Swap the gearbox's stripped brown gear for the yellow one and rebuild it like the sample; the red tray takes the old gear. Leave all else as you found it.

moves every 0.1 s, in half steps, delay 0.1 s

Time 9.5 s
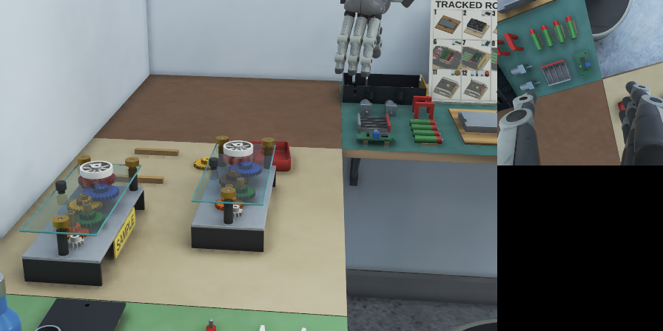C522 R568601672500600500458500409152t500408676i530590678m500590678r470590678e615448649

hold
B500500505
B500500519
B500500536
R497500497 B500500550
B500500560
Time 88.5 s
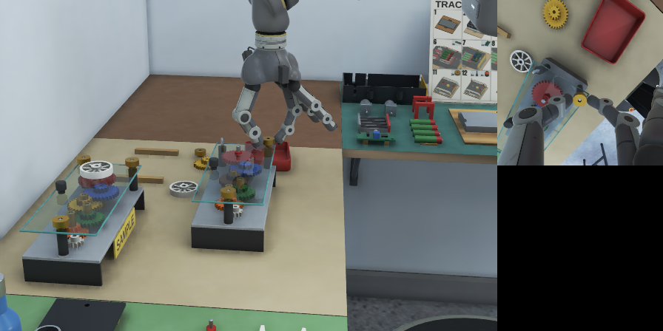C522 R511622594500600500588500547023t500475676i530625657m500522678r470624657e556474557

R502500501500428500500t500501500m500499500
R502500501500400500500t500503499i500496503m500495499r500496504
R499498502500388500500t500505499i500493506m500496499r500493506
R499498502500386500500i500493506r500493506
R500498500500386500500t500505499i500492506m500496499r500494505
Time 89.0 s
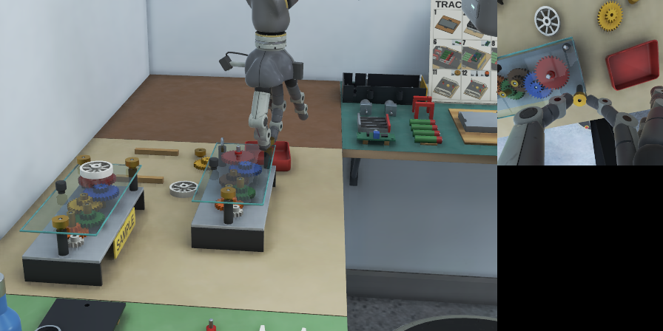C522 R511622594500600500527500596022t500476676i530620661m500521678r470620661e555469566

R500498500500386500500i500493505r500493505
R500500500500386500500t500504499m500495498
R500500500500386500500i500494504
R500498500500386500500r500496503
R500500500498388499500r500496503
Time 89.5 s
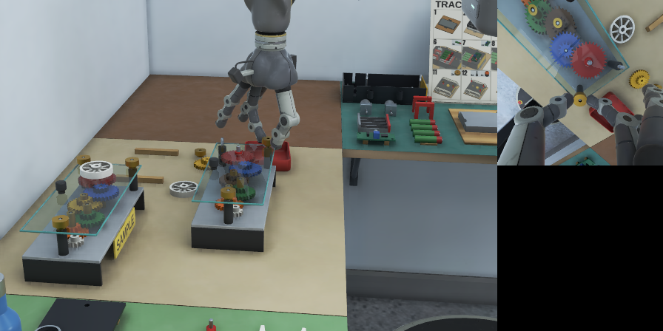C522 R511622594500600501426499567021t500477676i530611667m500521678r470612667e552464581

R500500500498388499500
R500498500500386500500r500499501
R500498500500386500500
R500500500500388500500
R500500500500388500500r500502498
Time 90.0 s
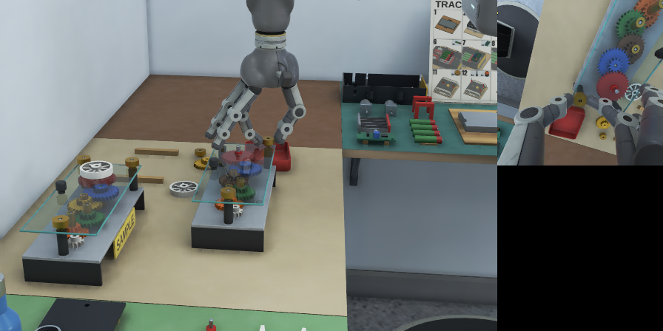C522 R510622594500600500407500464021t500477676i530609669m500521678r470610669e551462594

R503500499500386500500e498500533
R503500499500386500500
R502500501500386500500r500498501
R502500501500388500500
R500500500500388500500
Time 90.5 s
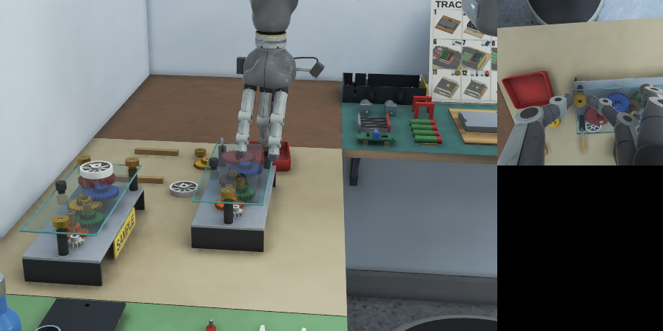C522 R511622594500600500490500400021t500476676i530609669m500521678r470610668e551463605

R500500500500386500500
R502500501500394500500
R502500501500436500500
R500500500500480500500
R501500498
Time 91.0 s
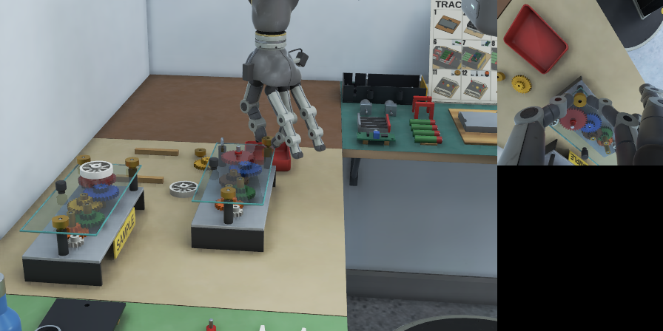C522 R511622594500600500568500427021t500476676i530609669m500521678r470609669e551465616

Rt500503499m500496499
R500498500500504500500t500502499m500497499
R500500500500512500500t500501500m500499500
R500500500500530500500t500499500m500501500
R500500500500566500500t500498500m500502500
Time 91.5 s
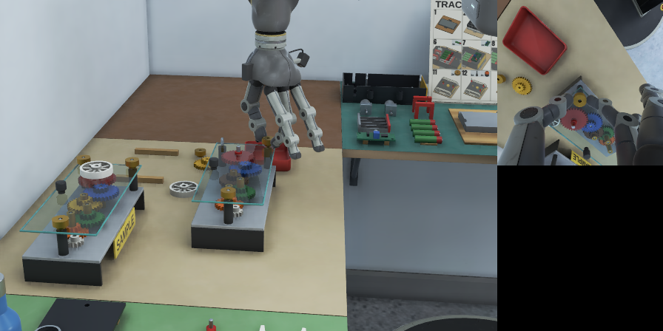C522 R511622594500600500562500422022t500476676i530609669m500521678r470609669e551465615

R500500500500598500500t500497500m500503500
R501500498500612500500
R500498500500616500500i500501499r500501499
R499498502501616498500i500508494r500508494
R500500500500616500500i500512491r500512491
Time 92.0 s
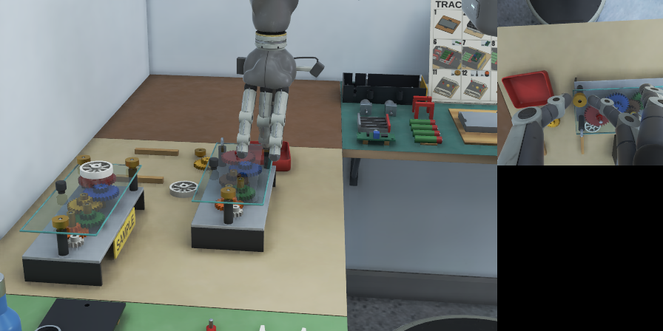C522 R511622594500600500470500405028t500473676i530609669m500524678r470609669e551463606

R500500500500616500500i500512492r500511492e502498449
R500500500500614500500i500508494r500508494
R500500500500614500500i500505496r500506496
R502500501500614500500r500504497
R500500500500614500500i500502498
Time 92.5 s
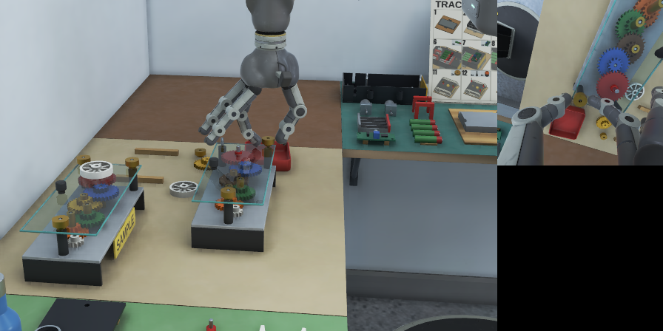C522 R511622594500600500401500486028t500473676i530623659m500524678r470623658e551462593

R500500500500614500500
R500500500500614500500i500501499
R502500501500614500500
R502500501500614500500
R500500500500614500500
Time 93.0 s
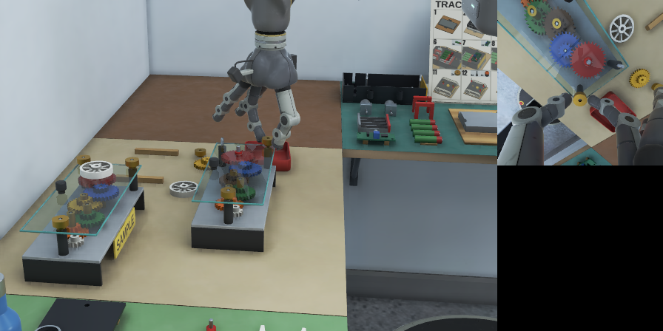C522 R511622594500600500444500583028t500473676i530624657m500524678r470625657e552464581

R500500500500614500500
R500500500500614500500
R502500501500614500500
R500500500502614501500
R500500500502614501500
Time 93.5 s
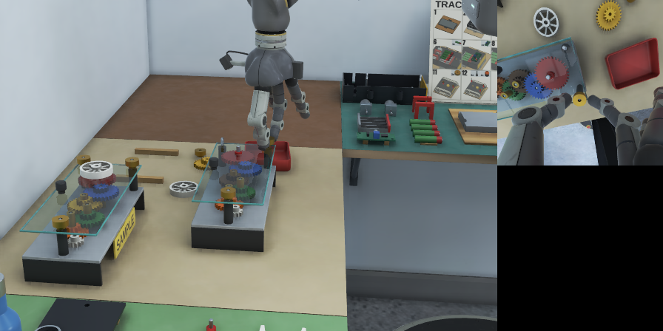C522 R511621595500600500550500587028t500473676i530624657m500524678r470625657e555469566

R501500498500606500500
R500500500500564500500
R500500500500522500500
R500500500
hold
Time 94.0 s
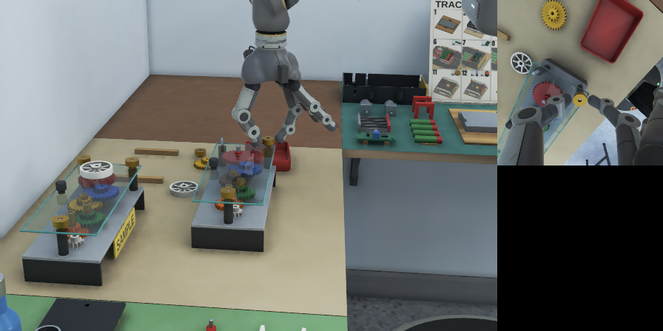C522 R511622594500600500591500540028t500473676i530624657m500524678r470625657e557474555

Rt500505499m500496500
R500500500500496500500t500506499m500495500
R500500500500492500500t500506500
R499500502500480500500t500500499m500499500
R501500503500462500500t500502499i500498502m500496498r500499501
R502500501500430500500t500503499i500494505m500495498r500496504
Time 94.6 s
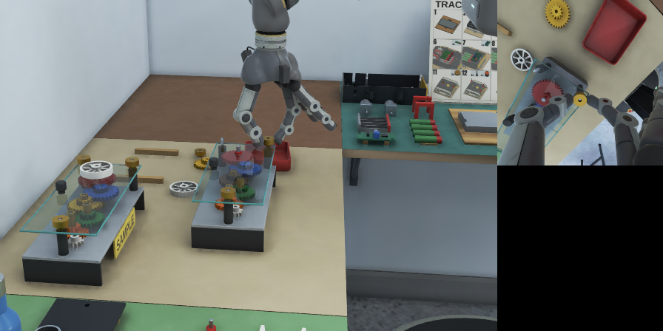C522 R511622594500600500588500548023t500476676i530624657m500522678r470625657e557474556

R502500501500400500500t500504499i500493506m500495498r500494505
R500498500500388500500i500492506m500496499r500493506
R499498502500386500500i500492506r500494504
R499498502500386500500i500492506r500495504
R500498500500386500500i500493505
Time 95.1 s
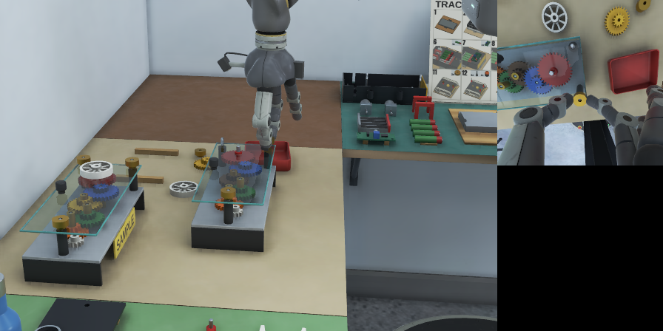C522 R511622594500600500516500599022t500476676i530616664m500521678r470618663e554467569

R500500500500386500500r500494504
R500500500500386500500i500497502r500497502
R498498499500386500500
R500500500500388500500r500497501
R500500500500386500500
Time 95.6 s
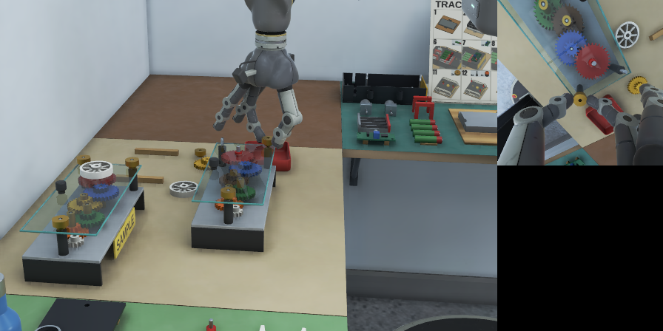C522 R511622594500600500419499558022t500476676i530609669m500521678r470612667e552463583

R500498500501386498500
R501500498501388498500
R501500498498388499500
R503498499498386499500
R502500501500386500500
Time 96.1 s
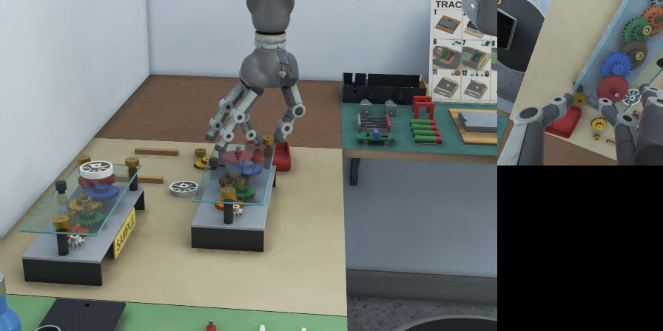C522 R510622594500600500411500454022t500476676i530608669m500521678r470608669e551462596

R500500500500388500500
R500500500500388500500e498504533
R499500502500386500500
R500500500500386500500
R500500500500388500500
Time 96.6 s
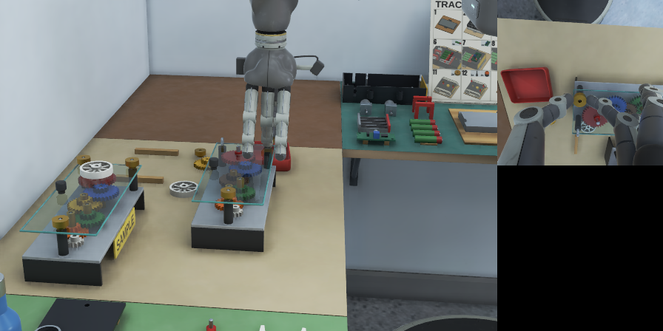C522 R511621594500600500501500400021t500476676i530608669m500521678r470608669e551463607

R500500500500396500500
R500500500500436500500
R500500500500478500500
hold
hold
